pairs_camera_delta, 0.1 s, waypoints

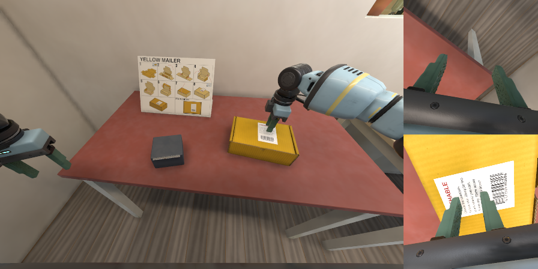R 287 -35 570, -1 69 72, -26 69 -67, 29. L -429 96 379, -1 70 71, -94 24 -24, 68. Base. Head 0 46. Camera 494, 0 -69 -72

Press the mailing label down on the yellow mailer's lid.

R: position x=+39 y=-13 z=-50 rotation rx=+0.7 ry=+0.2 rz=-0.2 grip=+54 | L: position x=+0 y=+0 z=-1 rotation rx=+0.1 ry=+0.0 rz=+0.0 | base forward=+0 left=+0 turn_left=+0.0 | head pan=-0.1 tilt=+0.0
